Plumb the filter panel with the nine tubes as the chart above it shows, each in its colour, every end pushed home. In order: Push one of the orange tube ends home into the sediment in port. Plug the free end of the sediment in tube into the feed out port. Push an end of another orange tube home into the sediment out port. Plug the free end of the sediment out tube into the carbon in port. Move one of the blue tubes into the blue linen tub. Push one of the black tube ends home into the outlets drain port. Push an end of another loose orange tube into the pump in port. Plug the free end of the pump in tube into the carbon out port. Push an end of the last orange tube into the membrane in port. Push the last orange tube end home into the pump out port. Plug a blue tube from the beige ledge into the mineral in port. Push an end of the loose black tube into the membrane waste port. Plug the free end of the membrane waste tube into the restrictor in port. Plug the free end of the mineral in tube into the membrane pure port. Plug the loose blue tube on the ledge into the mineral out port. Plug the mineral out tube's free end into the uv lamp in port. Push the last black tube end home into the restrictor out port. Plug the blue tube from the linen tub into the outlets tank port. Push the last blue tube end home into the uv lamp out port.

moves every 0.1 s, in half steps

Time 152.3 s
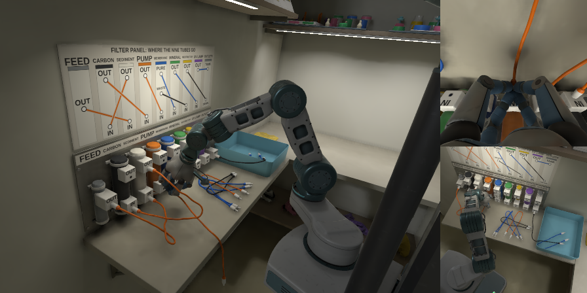C524 R466636453464591520409470470005t500485655i514500655m500508652r491500652e551540434

hold
hold
hold
hold
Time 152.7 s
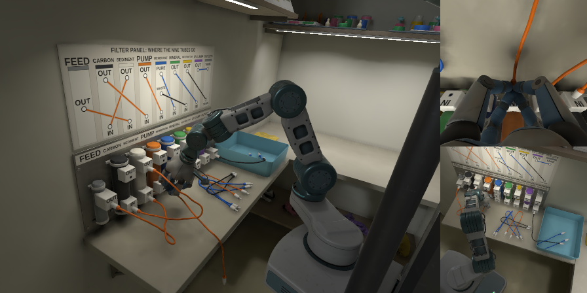C524 R466636453464591520409470470005t500485655i514500655m500508652r491500652e551540434

hold
hold
hold
hold
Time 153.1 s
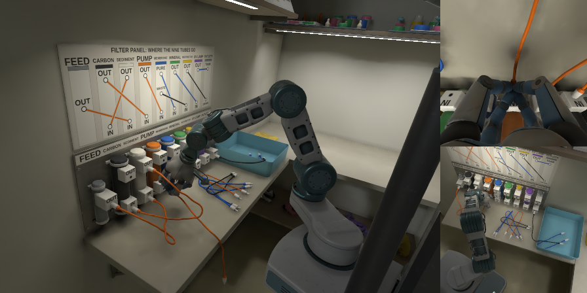C524 R466636453464591520409470470005t500485655i514500655m500508652r491500652e551540434

hold
hold
R500494500
R503488500
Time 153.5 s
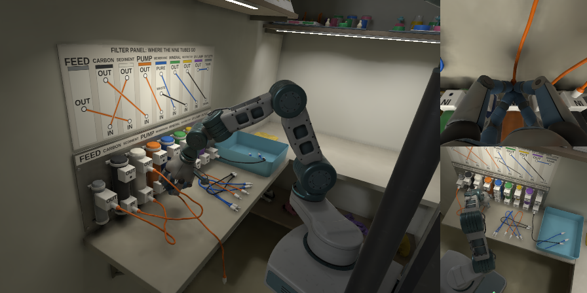C524 R466635453464591520409470470005t500485655i514500655m500508652r491500652e551540434

R510470497497502500500
R518452499496504502500
R535430504491510505500t500523485i465500472m500471476r529500476
R551418512484518508500t500526482i461500467m500467471r533500471
